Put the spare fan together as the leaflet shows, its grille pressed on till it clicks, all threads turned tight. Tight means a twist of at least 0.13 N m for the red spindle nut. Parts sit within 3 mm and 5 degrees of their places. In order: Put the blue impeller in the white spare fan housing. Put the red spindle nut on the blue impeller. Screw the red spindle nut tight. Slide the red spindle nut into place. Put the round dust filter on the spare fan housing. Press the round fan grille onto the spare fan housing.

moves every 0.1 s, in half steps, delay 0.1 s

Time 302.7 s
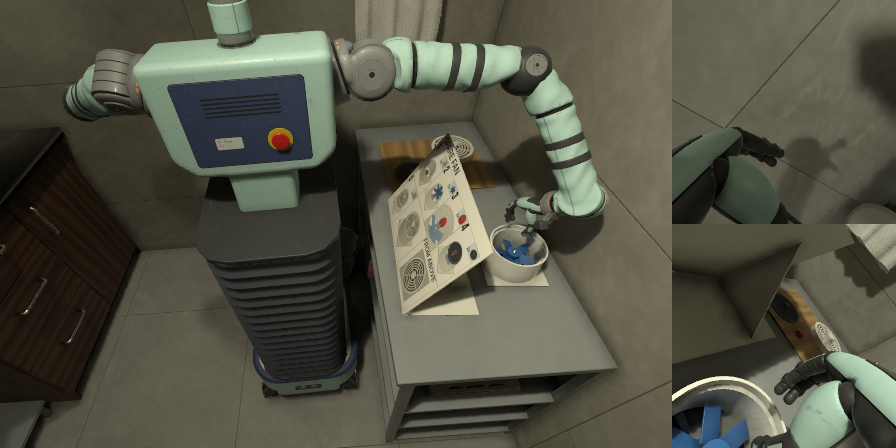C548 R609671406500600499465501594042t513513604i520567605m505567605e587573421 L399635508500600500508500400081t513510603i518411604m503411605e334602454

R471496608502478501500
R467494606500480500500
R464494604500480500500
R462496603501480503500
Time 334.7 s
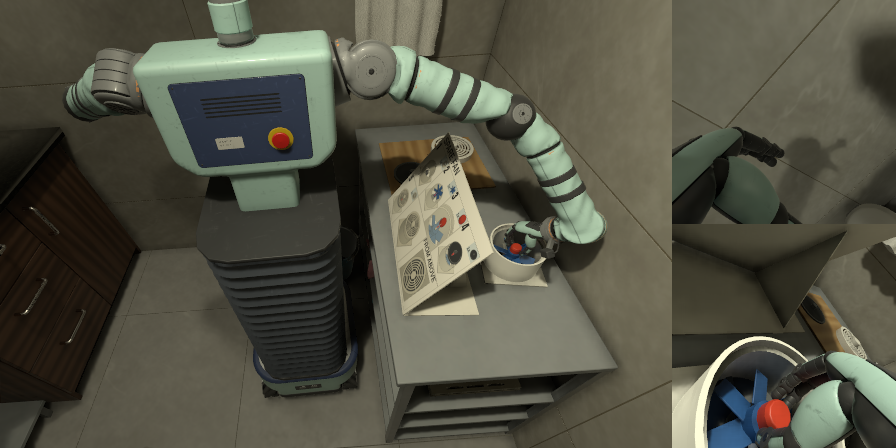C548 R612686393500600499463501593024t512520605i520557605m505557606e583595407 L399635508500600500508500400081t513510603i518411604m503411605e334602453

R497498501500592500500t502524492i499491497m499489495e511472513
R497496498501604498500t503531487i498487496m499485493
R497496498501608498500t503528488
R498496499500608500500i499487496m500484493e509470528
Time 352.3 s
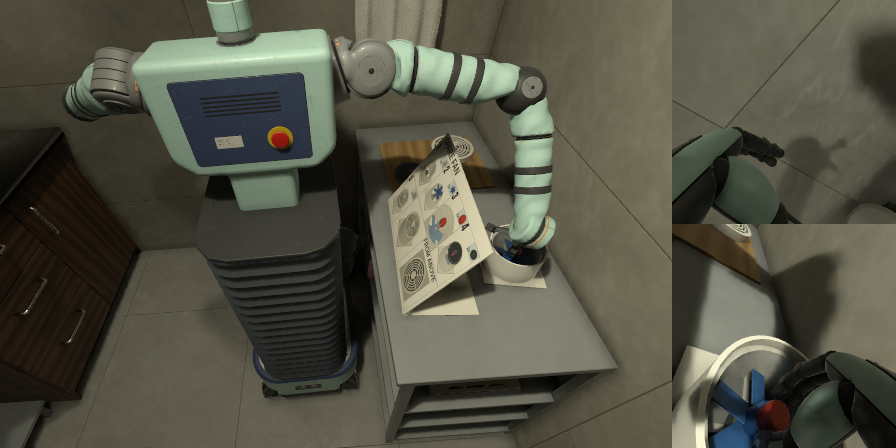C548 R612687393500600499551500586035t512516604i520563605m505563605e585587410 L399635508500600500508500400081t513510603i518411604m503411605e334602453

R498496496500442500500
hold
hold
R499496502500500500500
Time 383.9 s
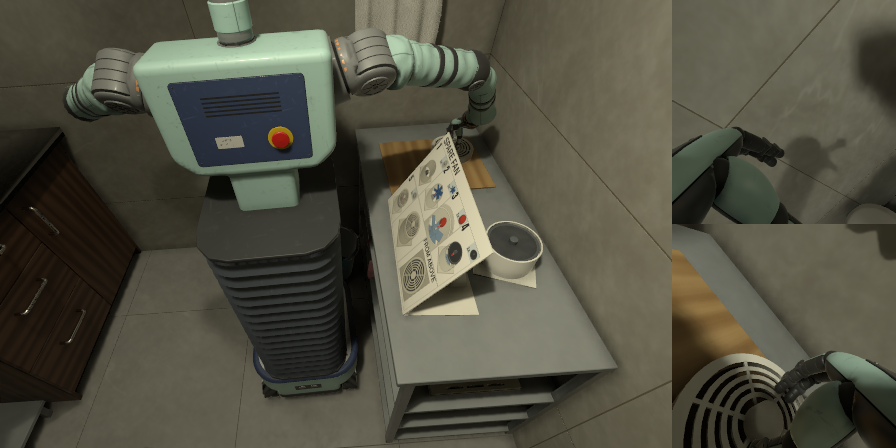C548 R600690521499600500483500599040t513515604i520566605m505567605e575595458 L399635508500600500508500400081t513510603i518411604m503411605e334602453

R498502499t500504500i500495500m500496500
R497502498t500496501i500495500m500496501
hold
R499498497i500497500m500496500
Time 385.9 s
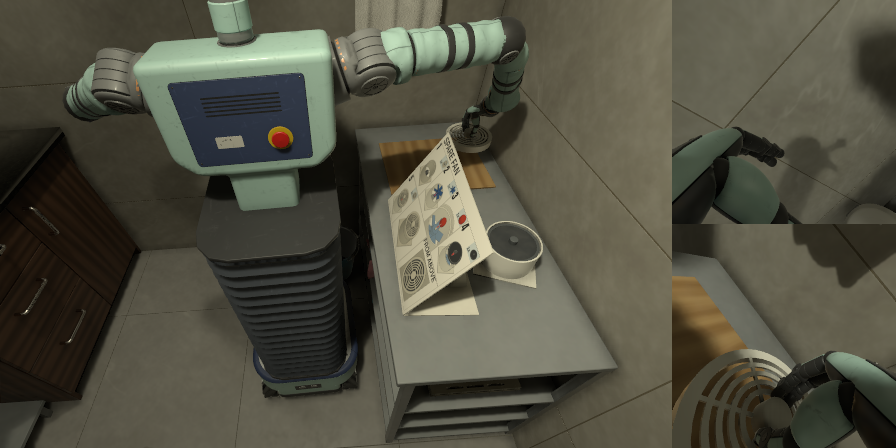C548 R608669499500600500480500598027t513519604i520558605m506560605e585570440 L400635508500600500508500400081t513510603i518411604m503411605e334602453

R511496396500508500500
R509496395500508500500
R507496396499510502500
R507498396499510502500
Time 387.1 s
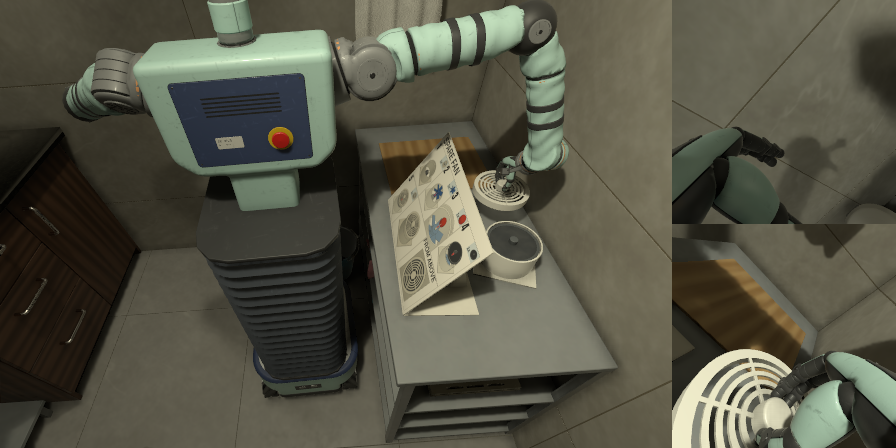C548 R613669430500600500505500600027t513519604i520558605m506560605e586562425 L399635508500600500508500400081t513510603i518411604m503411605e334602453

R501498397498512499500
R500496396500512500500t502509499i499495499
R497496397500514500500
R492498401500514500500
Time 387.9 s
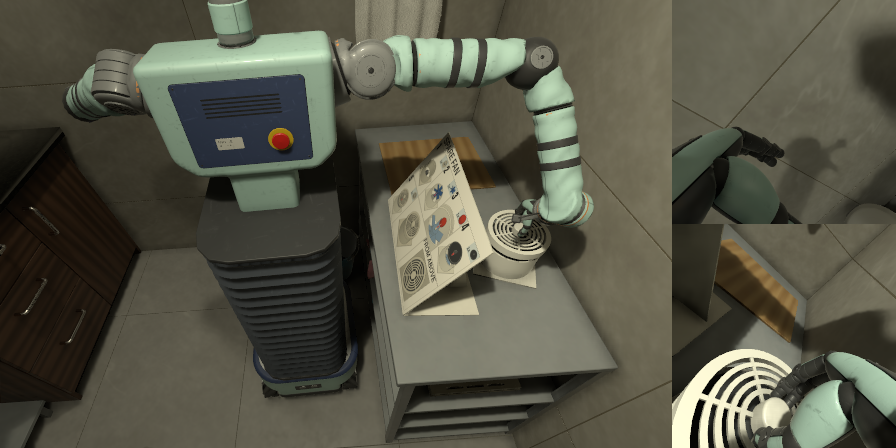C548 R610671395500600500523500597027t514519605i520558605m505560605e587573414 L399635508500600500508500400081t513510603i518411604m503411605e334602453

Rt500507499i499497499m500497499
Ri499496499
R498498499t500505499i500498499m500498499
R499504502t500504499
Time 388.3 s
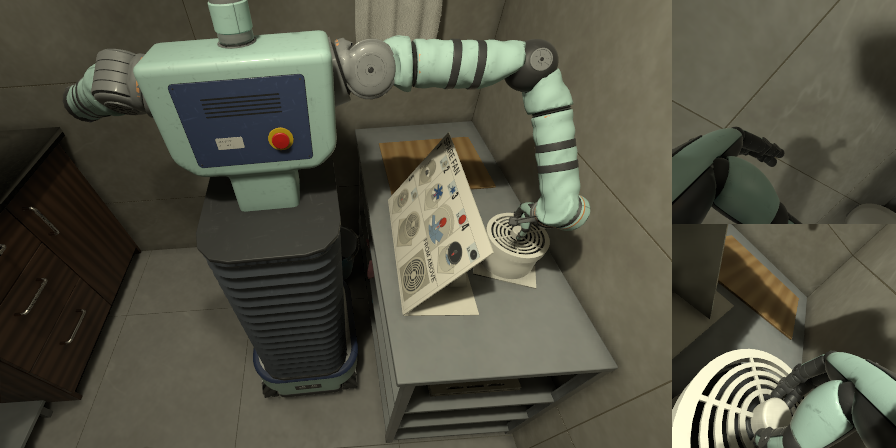C548 R609671395500600499523501597027t513519605i520558605m505560605e587573414 L399635508500600500508500400081t513510603i518411604m503411605e334602453

R499512502500498500500i500499500
R499516502i499498500
R500516500t500508499i499496500m500496499
R498508499t500510498i499494499m500495499
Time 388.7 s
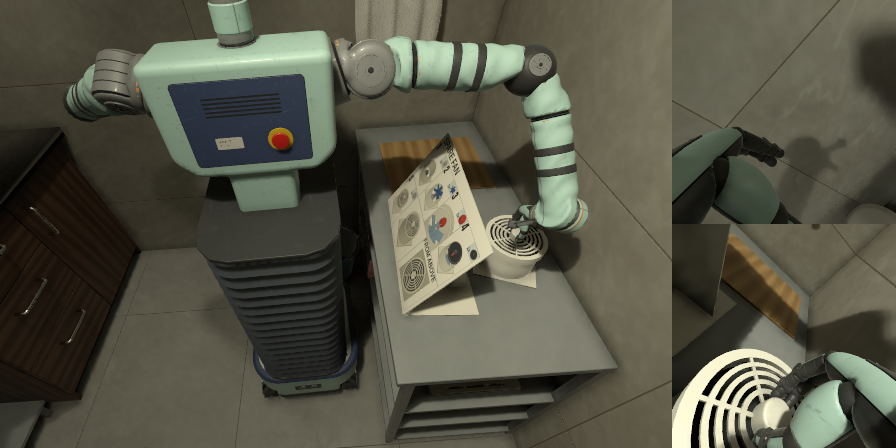C548 R610675396500600499522501598028t513519605i520559605m505560605e587576413 L399635508500600500508500400081t513510603i518411604m503411605e334602453

hold
Rt500508498i500496499m500496499
Rt500506499i500497499m500497499
R498502499t500504499i500498499m500498499
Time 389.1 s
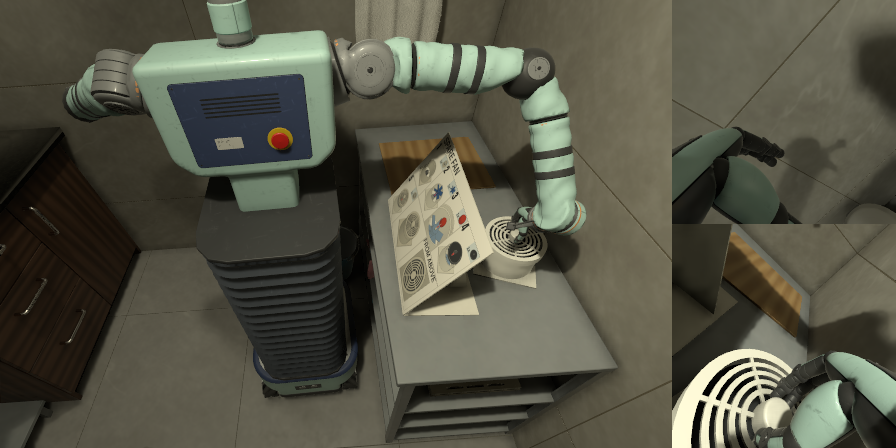C548 R610675396500600499522501598027t513519605i520558605m505560605e587576413 L399635508500600500508500400081t513510603i518411604m503411605e334602453

R498508499t500505499
R498514499t500508498i499496499m500496499
R498520499t500513498i499494499m500494499
R500526500t501519495i498491498m500491498
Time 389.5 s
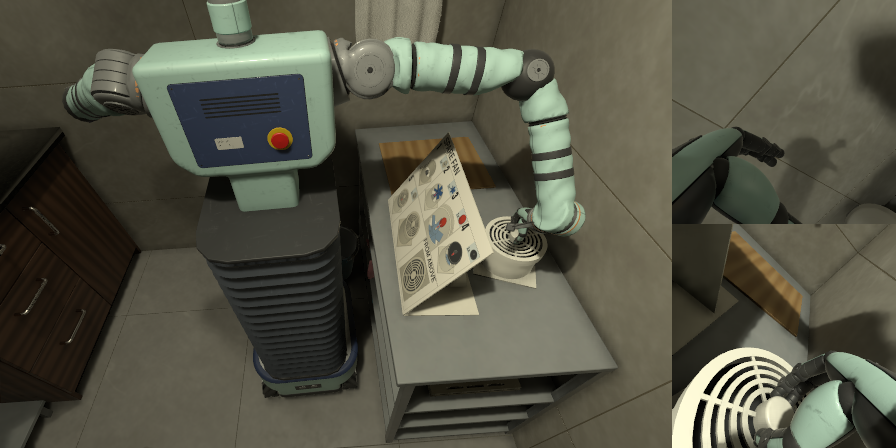C548 R609676396500600499522501598027t513519604i520558605m505560604e587578413 L399635508500600500508500400081t513510603i518411604m503411605e334602453

R500526500t502527491i498488497m500488496
Rt502526492
Rt502524493i499489498m500490497
Rt502523493i499490498
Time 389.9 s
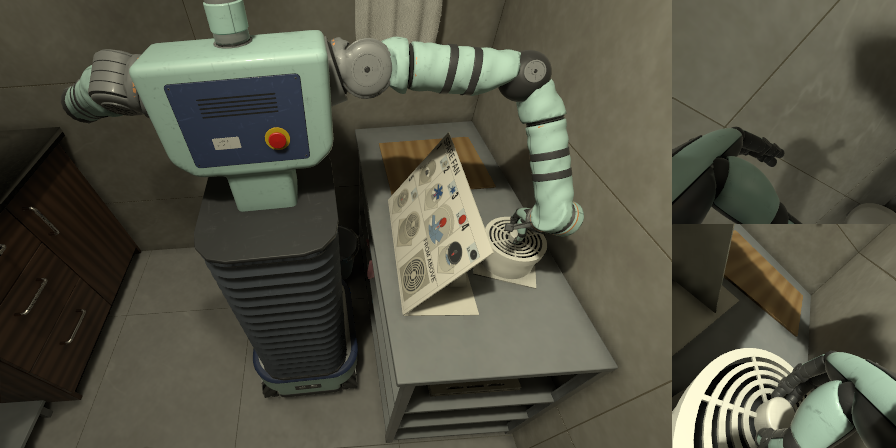C548 R609676396500600499522501597026t513520604i520557605m505559604e587578413 L398635508500600500508500400081t513510603i518411604m503411605e334602453

R501524498t502520495i499491499m500492498
R501516498t501518495i499492498m500493498
R501506498t501516496i499493498
R501498498t501514497i499494499m500494499
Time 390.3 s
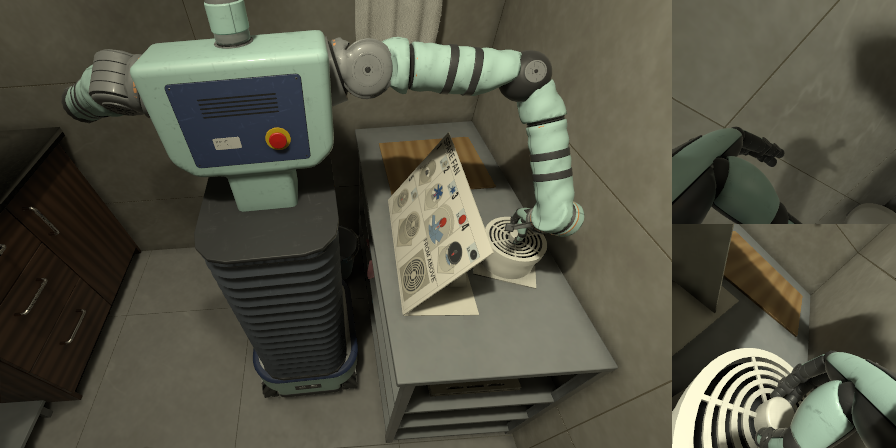C548 R609676396500600500522500598026t513520604i520557605m505559605e587577413 L399635508500600500508500400081t513510603i518411604m503411605e334602453

R500490500t501512498i499495499m500495499
R500488500t500512498
Rt500511498i499495499m500495499
Rt499508498i500497499m500496499
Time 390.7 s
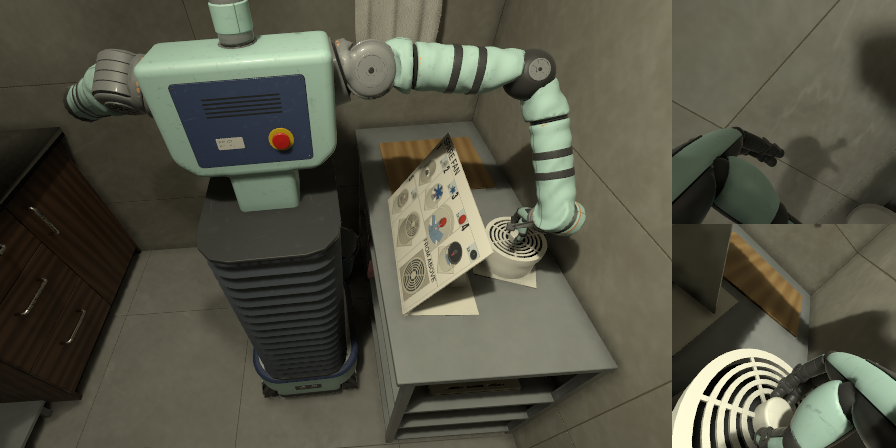C548 R610676396500600500522501598027t513519605i520558605m505560605e587576413 L400635508500600500508500400081t513510603i518411604m503411605e334602453

Rt499506499m500497499
Rt499504499i500498500m500498499
R498494499t500502500i500499500m500499500
R498496499t501500500i499500500m500501500
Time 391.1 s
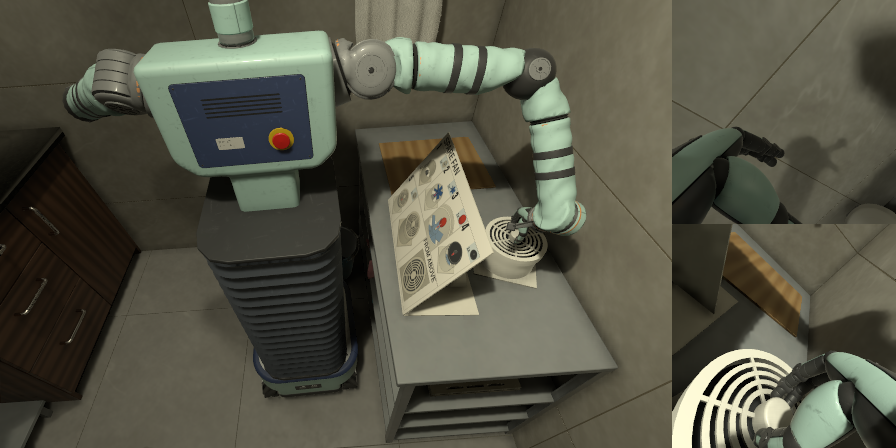C548 R610676396500600500522501598028t513519605i520558605m505560606e587576413 L399635508500600500508500400081t513510603i518411604m503411605e334602453

R498498499t500499500i499501500m500501500
Rt500498500i500502500m500502500
R498494499t500498500i500503500m500502500
R498486499t500494500i500506500m500505500
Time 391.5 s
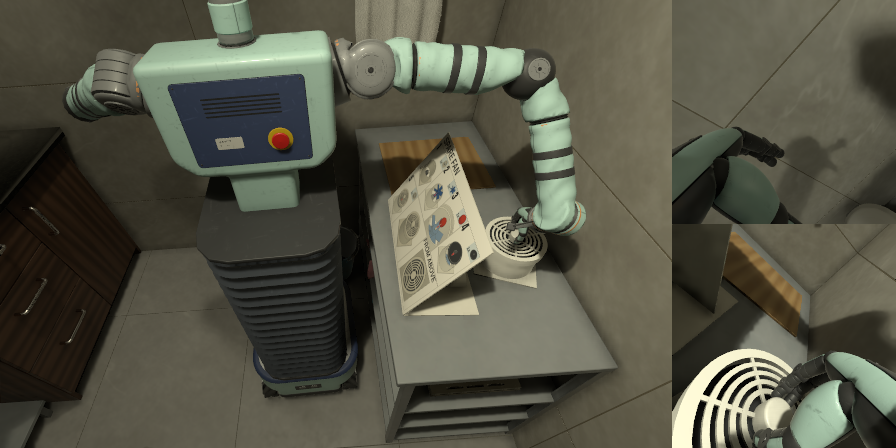C548 R610675396500600499522501598032t513517605i520560605m505562606e587576413 L399635508500600500508500400081t513510603i518411604m503411605e334602453

R498468499t500490500i500511500m500510500
R498450499t499489500i500512500m500510500
R497438501
R497434501i500504500
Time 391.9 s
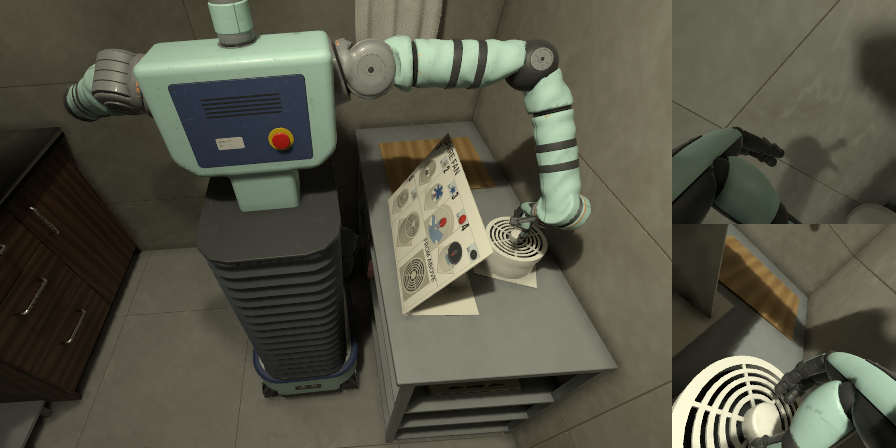C548 R610666396500600499522501598053t513506605i520572606m505572606e587568416 L399635508500600500508500400081t513510603i518411604m503411605e334602453

R498442499
R498454499
R498472499
hold
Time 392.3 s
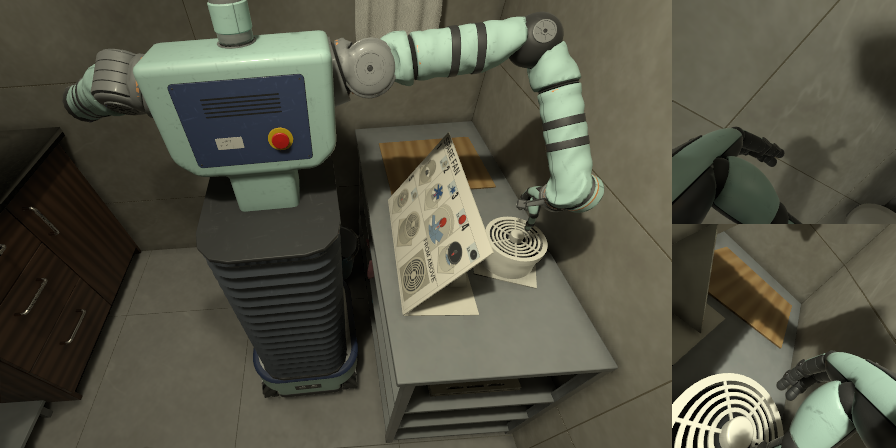C548 R609656396500600499522501598056t512505605i520574606m505573606e586561418 L399635508500600500508500400081t513510603i518411604m503411605e334602453

hold
hold
R498496499
hold
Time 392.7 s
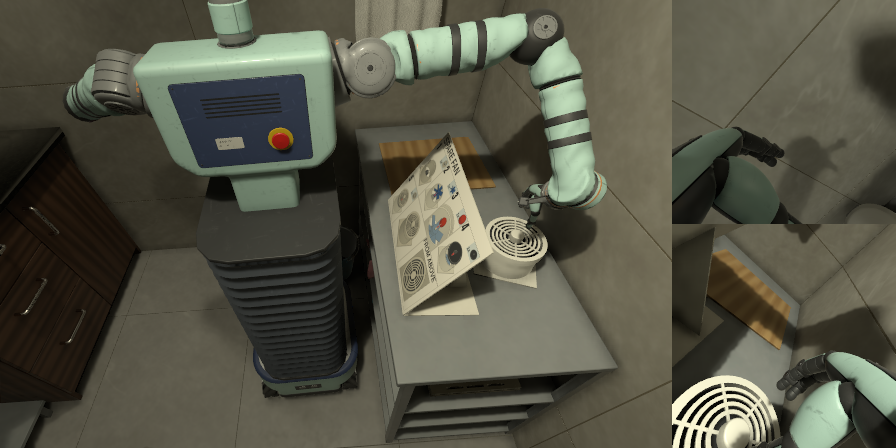C548 R610656396500600499522501598056t512505605i520574606m505573606e586562418 L399635508500600500508500400081t513510603i518411604m503411605e334602453

hold
hold
hold
hold
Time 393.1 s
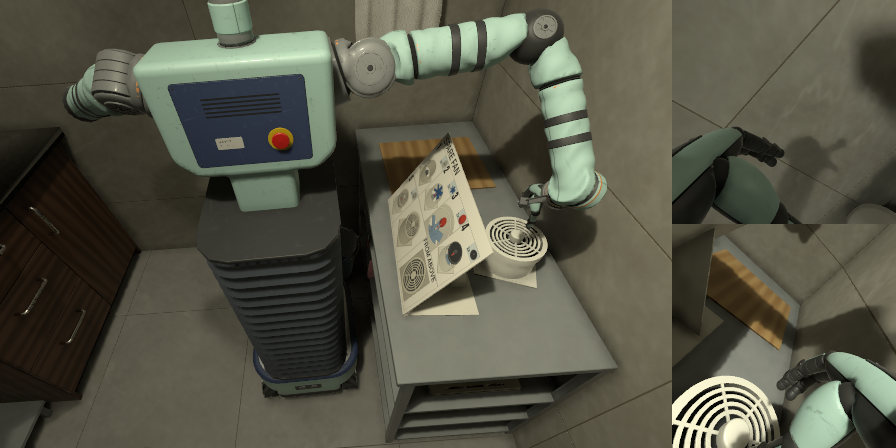C548 R610656396500600499522501598056t512505605i520574606m505573606e586562418 L399635508500600500508500400081t513510603i518411604m503411605e334602453

hold
hold
hold
hold
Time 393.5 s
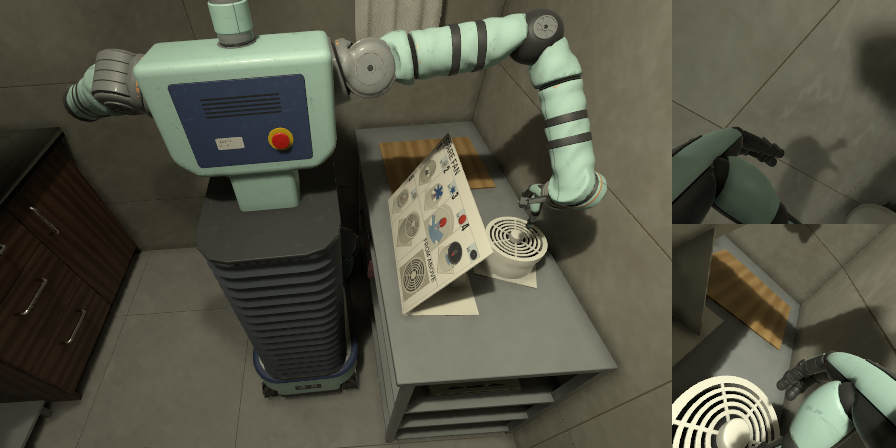C548 R610656396500600499522501598056t512505605i520574606m505573606e586562418 L399635508500600500508500400081t513510603i518411604m503411605e334602453

hold
hold
hold
hold
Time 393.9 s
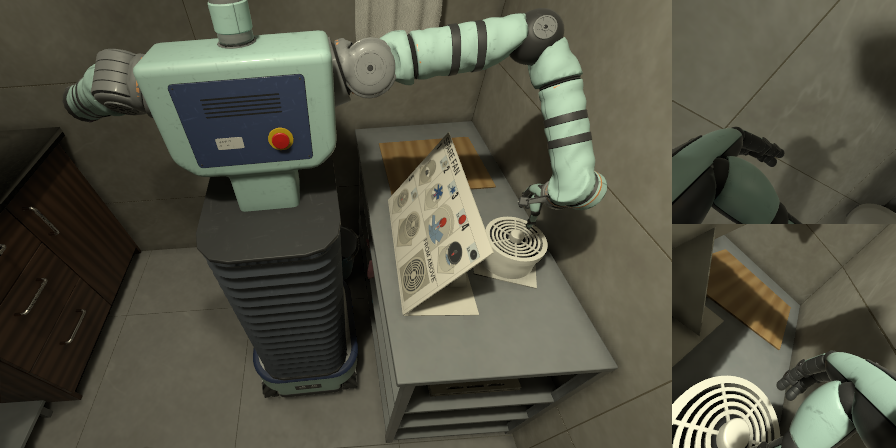C548 R610656396500600499522501598056t512505605i520574606m505573606e586562418 L399635508500600500508500400081t513510603i518411604m503411605e334602453

done
